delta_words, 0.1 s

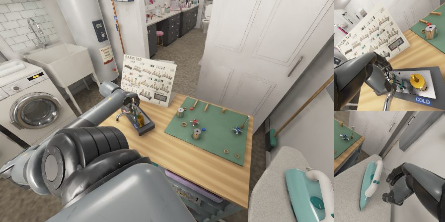R 525 437 9, 0 100 0, 69 0 73, 34, tips 17 21 123, 26 72 125, 6 72 125, -15 72 121. L -196 545 576, 1 100 2, -34 2 -94, 41, tips 17 -18 123, 26 -75 125, 6 -75 124, -13 -41 65. Base. Head 54 45. Camera 1546, 0 71 71, 100 0 0

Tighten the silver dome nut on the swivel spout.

R down 1 tipaway 0 open 1t500500500i500500500m500500500r500500500 L right 3 away 2 ccw 27 tipleft 1 close 1t500499500i500500500m500499500r500501502 B500500500 E501500
